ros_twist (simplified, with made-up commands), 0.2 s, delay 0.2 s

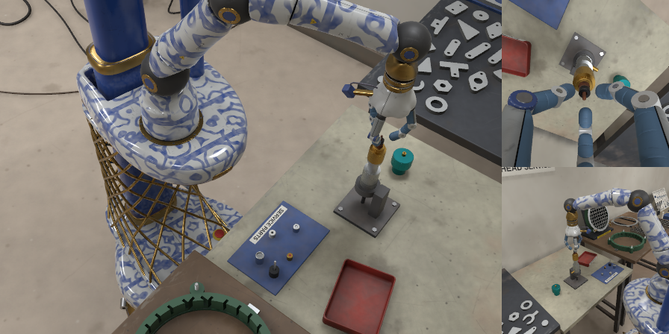R 484 277 267, -1 0 -100, -27 96 1, 29, tips 0 -23 146, 19 12 145, -20 11 145. Base. Camera 983 -476 1213, -49 39 -78, 60 80 2

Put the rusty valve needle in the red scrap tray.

twist: {linear: {x: 0.001, y: -0.003, z: -0.001}, angular: {x: 0.00, y: 0.00, z: 0.00}}
gripper: {position: 0.024}
thumb: {thumb_x: 0.000, thumb_y: 0.000, thumb_z: 0.009}
index: {index_x: 0.010, index_y: 0.005, index_z: 0.011}
middle: {middle_x: -0.012, middle_y: 0.005, middle_z: 0.011}
cmd_vel: {linear: {x: 0.000, y: 0.000}, angular: {z: 0.00}}
